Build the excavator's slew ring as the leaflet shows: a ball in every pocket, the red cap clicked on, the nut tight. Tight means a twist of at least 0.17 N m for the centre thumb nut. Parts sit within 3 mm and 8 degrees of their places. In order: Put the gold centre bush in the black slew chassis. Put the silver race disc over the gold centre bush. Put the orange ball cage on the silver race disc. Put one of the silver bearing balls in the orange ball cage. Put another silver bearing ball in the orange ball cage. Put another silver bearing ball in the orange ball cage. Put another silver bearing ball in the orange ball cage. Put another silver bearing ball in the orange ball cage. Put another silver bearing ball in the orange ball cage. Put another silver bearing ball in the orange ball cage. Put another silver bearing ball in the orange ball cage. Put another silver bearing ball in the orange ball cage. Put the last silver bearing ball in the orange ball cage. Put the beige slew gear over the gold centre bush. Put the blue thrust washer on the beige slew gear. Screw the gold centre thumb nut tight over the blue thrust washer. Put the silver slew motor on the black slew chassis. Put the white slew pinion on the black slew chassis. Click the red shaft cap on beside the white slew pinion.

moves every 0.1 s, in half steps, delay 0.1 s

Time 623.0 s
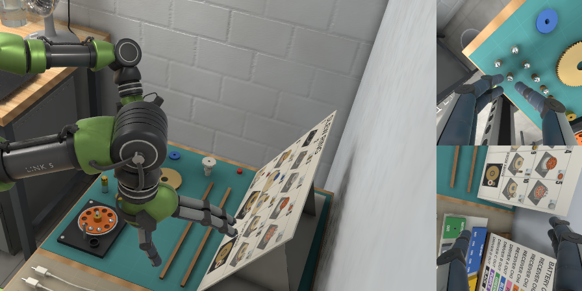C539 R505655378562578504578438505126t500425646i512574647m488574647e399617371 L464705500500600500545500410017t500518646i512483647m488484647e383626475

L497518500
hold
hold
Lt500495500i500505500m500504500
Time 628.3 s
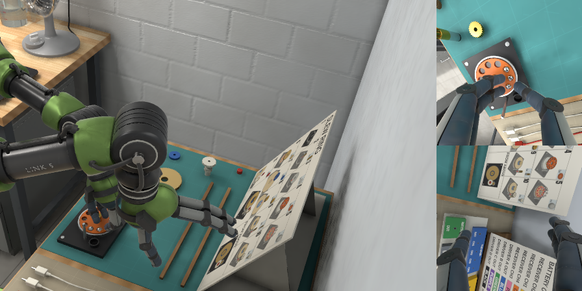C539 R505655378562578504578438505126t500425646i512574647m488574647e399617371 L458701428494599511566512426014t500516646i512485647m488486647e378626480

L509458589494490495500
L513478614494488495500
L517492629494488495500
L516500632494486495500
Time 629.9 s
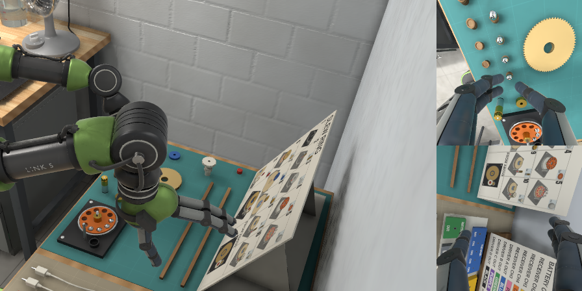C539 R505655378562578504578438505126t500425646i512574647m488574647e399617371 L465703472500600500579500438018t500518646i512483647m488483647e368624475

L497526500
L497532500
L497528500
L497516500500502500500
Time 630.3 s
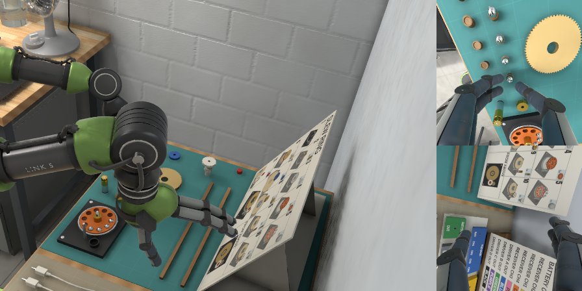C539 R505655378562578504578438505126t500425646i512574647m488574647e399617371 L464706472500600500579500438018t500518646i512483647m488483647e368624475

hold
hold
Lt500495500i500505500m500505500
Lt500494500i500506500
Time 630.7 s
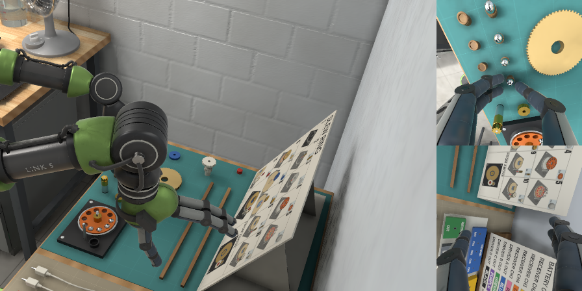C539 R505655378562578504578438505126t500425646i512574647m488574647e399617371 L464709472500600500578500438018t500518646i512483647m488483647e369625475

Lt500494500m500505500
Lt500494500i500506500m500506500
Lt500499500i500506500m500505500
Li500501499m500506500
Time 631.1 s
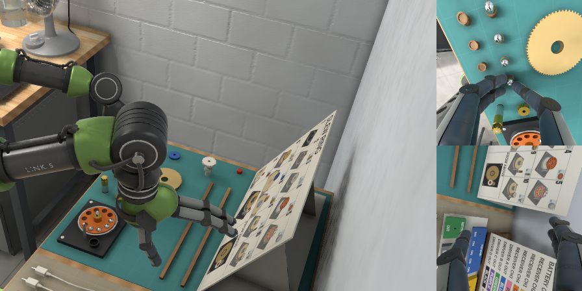C539 R505655378562578504578438505126t500425646i512574647m488574647e399617371 L464709472500600500578500437007t500513646i512488647m488488647e369625475

Lt500500499m500506500
Lt500494498i500505498m500502499
Li500505499m500500499
hold
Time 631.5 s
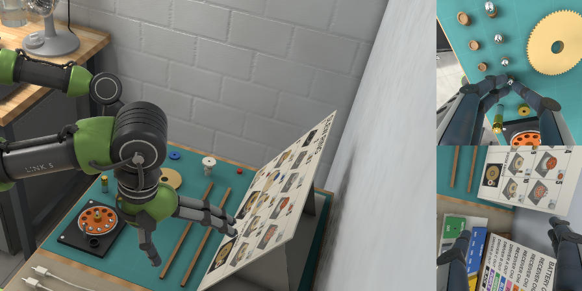C539 R505655378562578504578438505126t500425646i512574647m488574647e399617371 L464709472500600500578500437004t500513646i512489647m488495647e369625475

hold
L497490500
L498478497500504500500
L495462484497516500500
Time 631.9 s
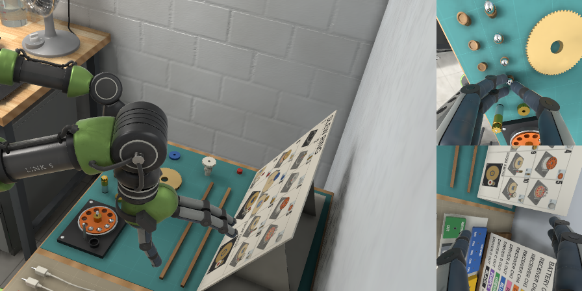C539 R505655378562578504578438505126t500425646i512574647m488574647e399617371 L464708472500600500578500437002t500511646i512488648m488494646e369625475

L491454466496530498500
L489458450493540498500
L485468438493544498500
L483480429492546499500
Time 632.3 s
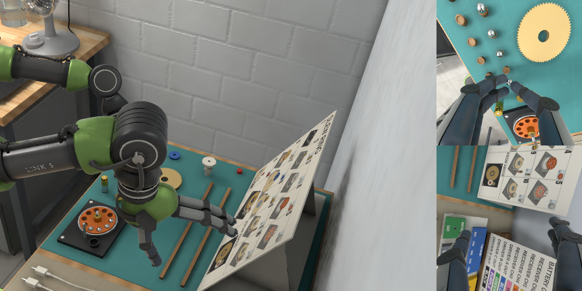C539 R505655378562578504578438505126t500425646i512574647m488574647e399617371 L464702468501600498569498428002t500510646i512488648m488494646e368624475

L483486427492546499500
L483494427493546501500
L483498427493546501500
L483502427492546499500
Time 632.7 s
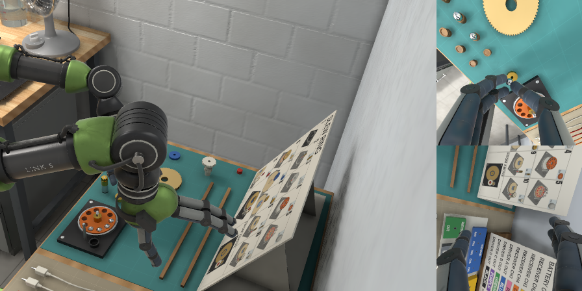C539 R505655378562578504578438505126t500425646i512574647m488574647e399617371 L461699456500600494549495413002t500510646i512488648m488494646e368624477

L485504425490546500500
L483510429490544500500
L486516437492540499500
L490518455494530499500
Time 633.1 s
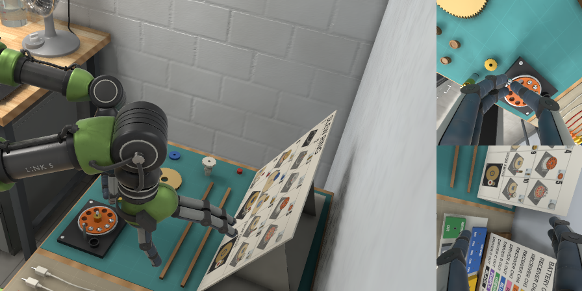C539 R505655378562578504578438505126t500425646i512574647m488574647e399617371 L459700444498600490524491403002t500510646i512488648m488494646e372625478

L492520473
L496514488
hold
hold
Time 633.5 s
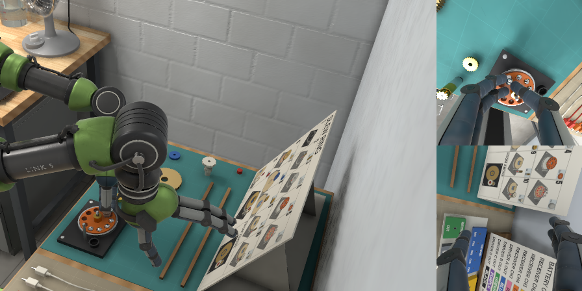C539 R505655378562578504578438505126t500425646i512574647m488574647e399617371 L458704438497599489512489401002t500510646i512488648m488494646e376625478

hold
Lt500498499i500505498
Lt500499500i500502500
Lt500501500i500499500m500499500
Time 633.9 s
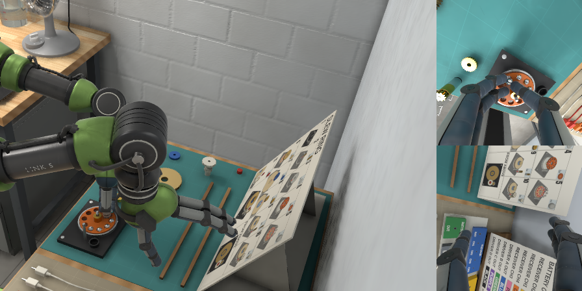C539 R505655378562578504578438505126t500425646i512574647m488574647e399617371 L458704438497599488512489401003t500511646i512488648m488494646e376625478

Lt500502500i500497500m500497500
Lt500503500i500496500m500496500
Lt500504500i500495500m500495500
Li500495500
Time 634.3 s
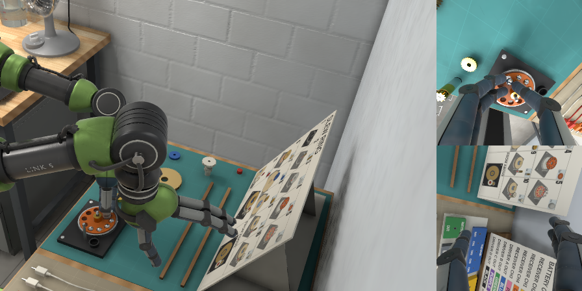C539 R505655378562578504578438505126t500425646i512574647m488574647e399617371 L458704438497599488512489401008t500513646i512486648m488491646e376625478

Li500495500
hold
hold
L498496501t500502499i500496500m500496500
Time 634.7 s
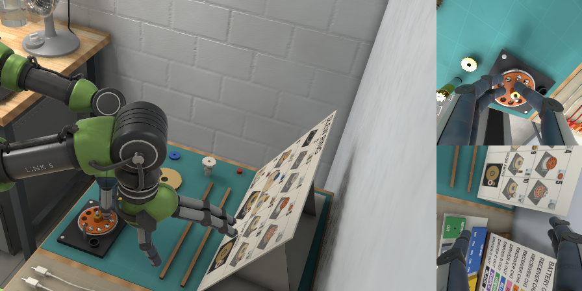C539 R505655378562578504578438505126t500425646i512574647m488574647e399617371 L458704438497599488512489401014t500516646i512482647m488488646e376625478

L497486502i500497500
L499472508i500501500m500496501
L502458532502494499500t500501500i500503499
L507452561503490500500
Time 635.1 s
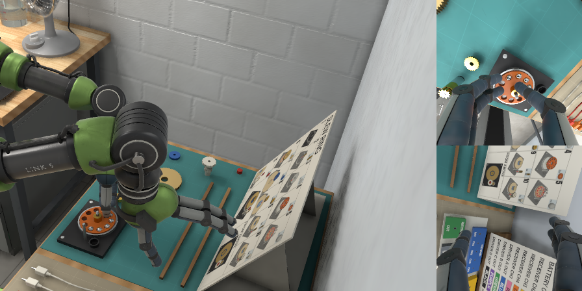C539 R505655378562578504578438505126t500425646i512574647m488574647e399617371 L458701439497599488512489401018t500518645i512480647m488484646e375625478

L510460594504486499500m500499500
L513474614506484501500i500501500
L513488627507482499500
L515494630507482499500
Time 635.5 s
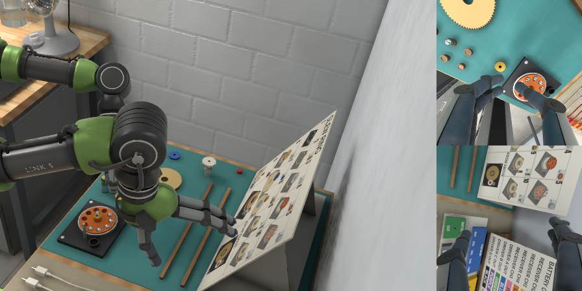C539 R504655378562578505578438505126t500425646i512574647m488574647e399617371 L460695454498599490519490402018t500518645i512483647m488483647e372625477

L514498631507482499500
L514498631507482499500
L514500631510482500500
L515500633510482500500
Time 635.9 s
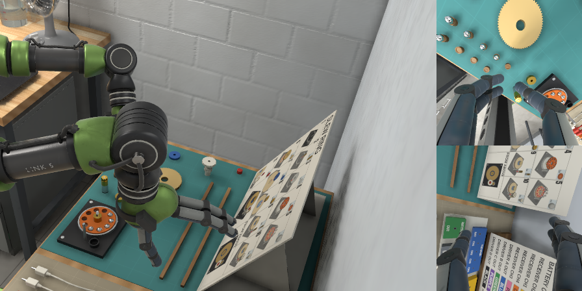C539 R505655378562578505578438505126t500425646i512574647m488574647e399617371 L462695475500600493529493405018t500518645i512483647m488483647e374625474

L516502632510482500500
L515508630507482499500
L514520619507484499500
L510534601507486499500
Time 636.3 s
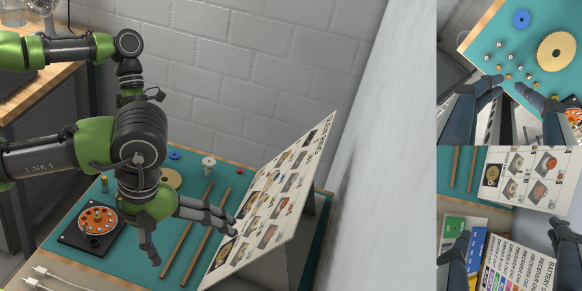C539 R505655378562578504578438505126t500425646i512574647m488574647e399617371 L465696496500600497539497408018t500518645i512483647m488483647e381626475

L506540569506490501500
L502540539
L499526516503496500500
hold
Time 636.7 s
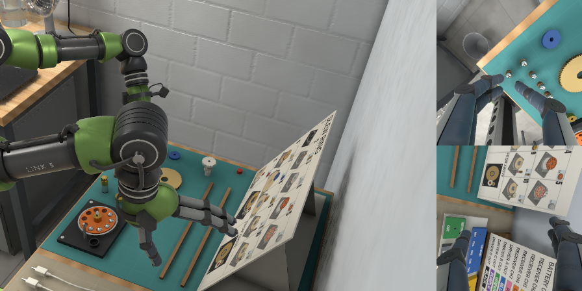C539 R505655379562578504578438505126t500425646i512574647m488574647e399617371 L466702508500600499544499410018t500518645i512483647m488483647e388626478

hold
hold
hold
hold
L499512498
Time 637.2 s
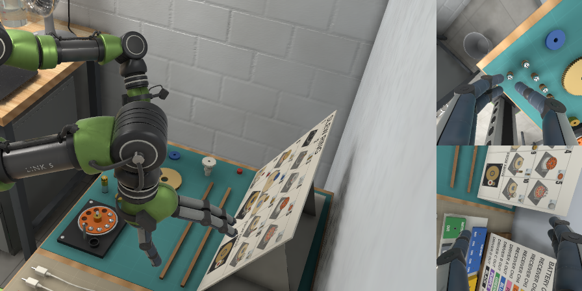C539 R505655378562578504578438505126t500425646i512574647m488574647e399617371 L466703508500600499545499411018t500518645i512483647m488483647e388626479

L498524497502500499500
L498532497
L498528497503500500500
hold
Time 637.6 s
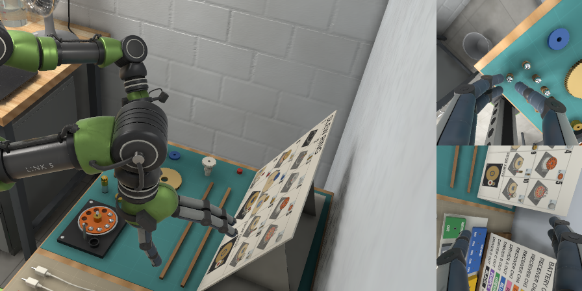C539 R505655378562578504578438505126t500425646i512574647m488574647e399617371 L466706508500600500545500410018t500518645i512483647m488483647e388626479

hold
hold
L497500500t500496500i500504500m500505500
Li500505500
Lt500495500i500505500m500505500
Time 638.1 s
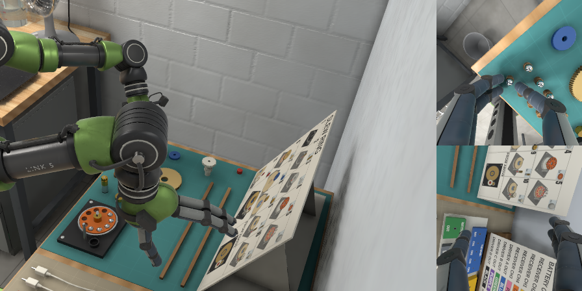C539 R505655378562578504578438505126t500425646i512574647m488574647e399617371 L466709508500600501545501410017t500517645i512483647m488484647e389626479

Lt500495500i500505500m500506500
Lt500495500i500505500m500505500
Lt500498500i500503500m500506500
Lt500501500i500500499m500506500
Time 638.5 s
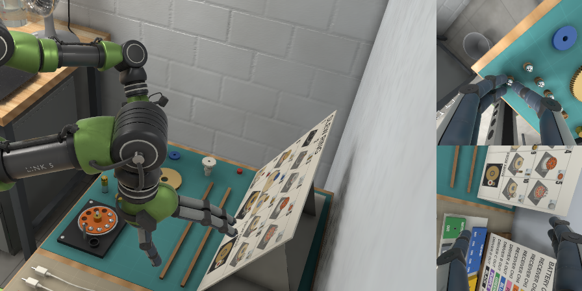C539 R505655378562578504578438505126t500425646i512574647m488574647e399617371 L466709508500600501545501410006t500512646i512488647m488490647e389626479

Lt500497499i500504499m500502499
hold
Lt500495499i500504499
L499496498
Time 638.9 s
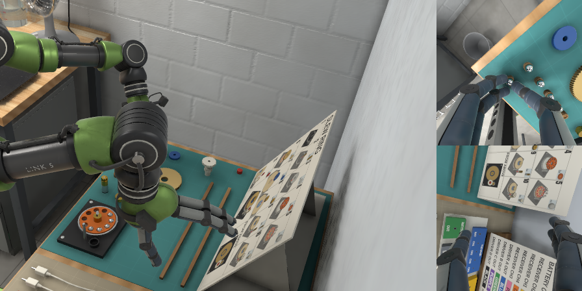C539 R505655378562578504578438505126t500425646i512574647m488574647e399617371 L466709508500600501545501410003t500512646i512489647m488494646e389626479

L499488498i500504498
L498474497
L496454485
L493440468500502500500
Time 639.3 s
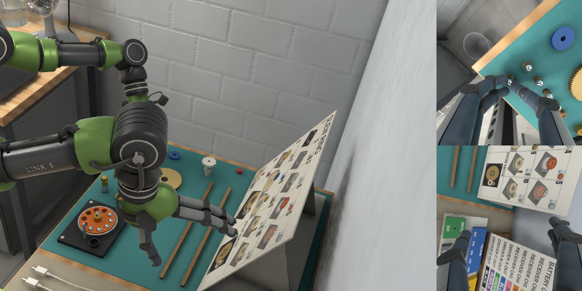C539 R505655378562578504578438505126t500425646i512574647m488574647e399617371 L466707508500600501545501411002t500511646i512488647m488494646e388626479

L488442451500512500500
L485454438500522500500
L486470433500534500500
L486482430500542500500
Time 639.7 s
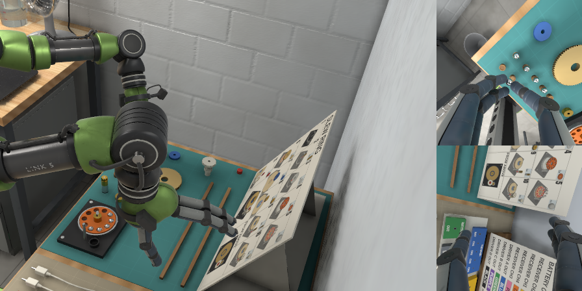C539 R505655378562578504578438505126t500425646i512574647m488574647e399617371 L465699501500600501540501408002t500511646i512488647m488494646e384626476

L486490430497546500500
L485494428497548500500
L485496428497548500500
L485498428500548500500
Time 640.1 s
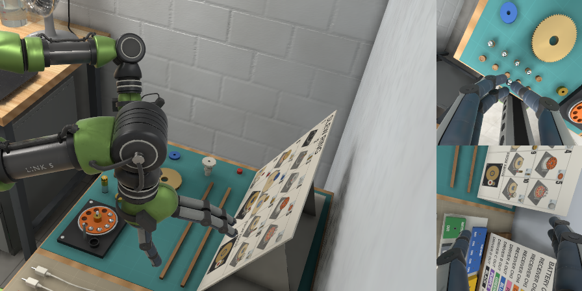C539 R505655378562578504578438505126t500425646i512574647m488574647e399617371 L463696490500600501517501401002t500511646i512488647m488494646e381626475

L483500429500546500500
L485500428500546500500
L485498428498546501500
L485498428498548501500
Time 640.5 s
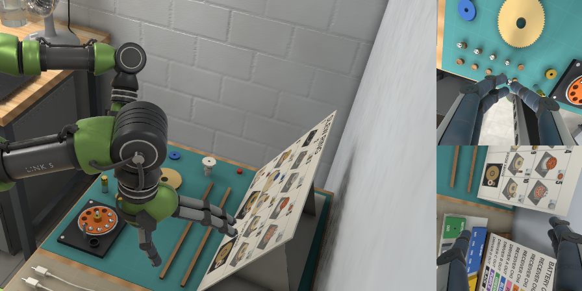C539 R505655378562578504578438505126t500425646i512574647m488574647e399617371 L461696478501600501490501400002t500511646i512488647m488494646e379626475

L485498428498548501500
L485500428500548500500
L485500428499548498500
L485500428497546500500
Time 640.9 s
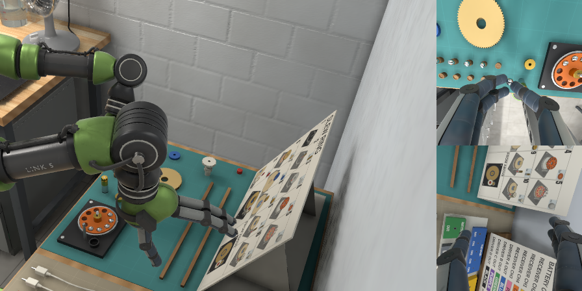C539 R505655378562578504578438505126t500425646i512574647m488574647e399617371 L459696467500600501464501407002t500510646i512488647m488494646e380626476

L483500429498546501500
L486502430498546501500
L486506430500548500500
L484512431500546500500
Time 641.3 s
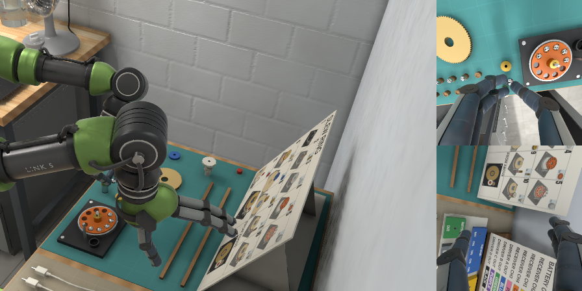C539 R505655378562578504578438505126t500425646i512574647m488574647e399617371 L457697455501600501441501420002t500510646i512488647m488494646e382626476

L485524438498532501500
L488534446498518501500
L492536463
L494532479
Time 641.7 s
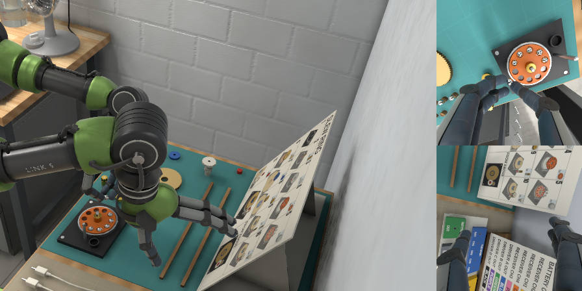C539 R505655378562578504578438505126t500425646i512574647m488574647e399617371 L455700445500600500425500433002t500510646i512488647m488494646e385626476

L497518492499500498500
hold
hold
hold
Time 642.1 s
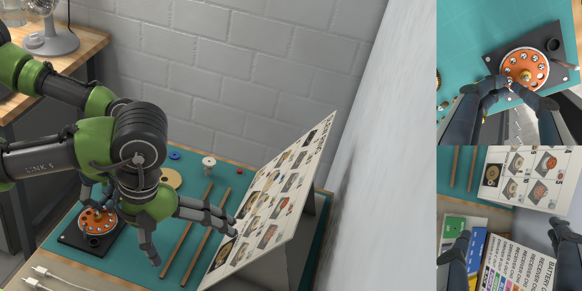C539 R505655378562578504578438505126t500425646i512574647m488574647e399617371 L454704442500600500425500434002t500510646i512488647m488494646e387626476

Lt500498499i500503499
Lt500499500i500501500
Lt500501500i500499500m500499500
Lt500502500i500498500m500497500
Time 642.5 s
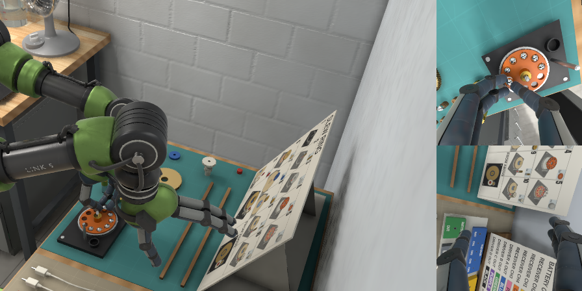C539 R505655378562578504578438505126t500425646i512574647m488574647e399617371 L454704442501600500425500434003t500511646i512488647m488494646e387626476

Lt500504500i500497500m500496500
Lt500504500i500496500m500495500
Li500498500m500495501
Li500500499
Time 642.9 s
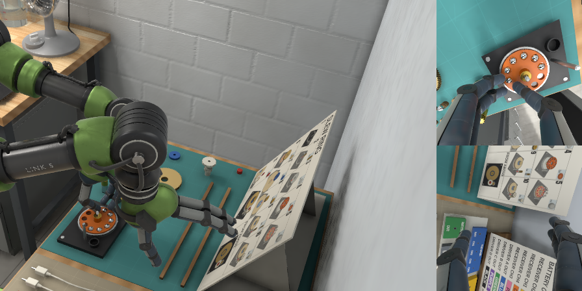C539 R505655378562578504578438505126t500425646i512574647m488574647e399617371 L454704442501600500425500434010t500515646i512484647m488490646e387626476

L498498501t500503499i500499499m500495500
L501488507m500496500
L504478515500498500500t500502500m500496500
L506474524500490500500
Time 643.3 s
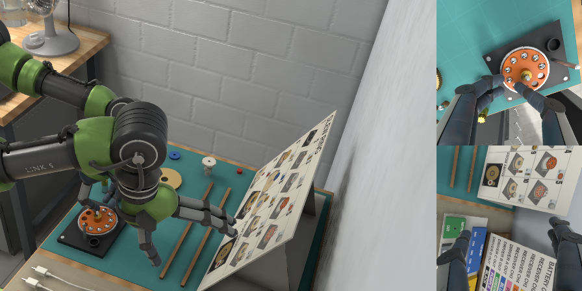C539 R505655378562578504578438505126t500425646i512574647m488574647e399617371 L455703443501600500425500434016t500517645i512484646m488485646e386626476

L508478529500478500500m500499500
L507484532500466500500
L509488534500458500500
L507492532500454500500
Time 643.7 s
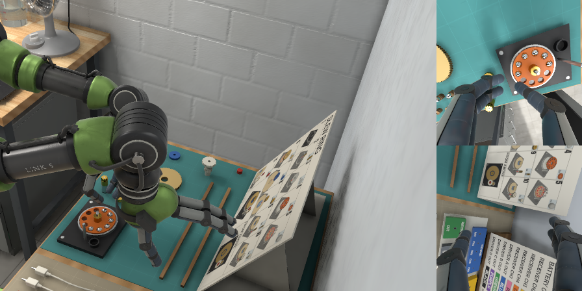C539 R505655378562578504578438505126t500425646i512574647m488574647e399617371 L456700447501600500434500425017t500518646i512483647m488483647e385626476

L510494533500452500500
L509496531500450500500
L509496531500450500500
L509498534502450499500
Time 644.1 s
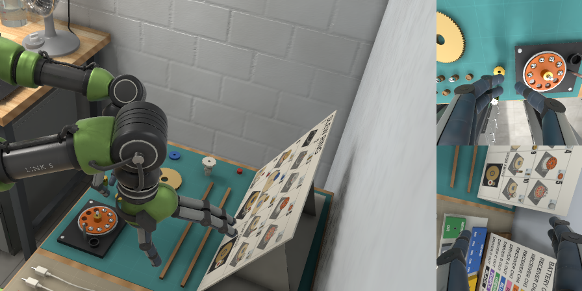C539 R505655378562578504578438505126t500425646i512574647m488574647e399617371 L458699453500600500456500410017t500518646i512483647m488483646e382626477

L510496533502450499500
L509498534500450500500
L507498532500452500500
L509498534500452500500
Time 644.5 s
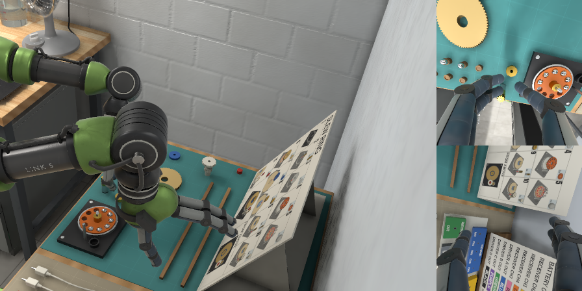C539 R505655378562578504578438505126t500425646i512574647m488574647e399617371 L460699458500600500483500401017t500518646i512483647m488483646e378626476

L509498531502452499500
L509500531502450499500
L509500531502450499500
L510498533500450500500
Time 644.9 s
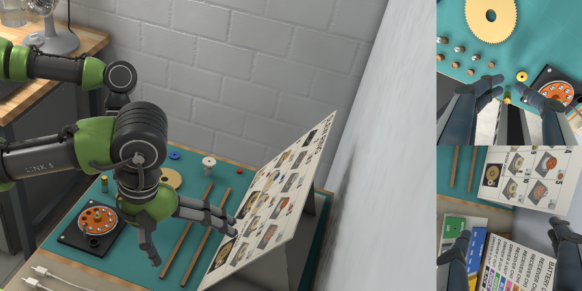C539 R505655378562578504578438505126t500425646i512574647m488574647e399617371 L461699463500600500511500401017t500518646i512483647m488483646e375625476

L510498533499450498500
L509498534499452498500
L507500532502452499500
L507500532502452499500
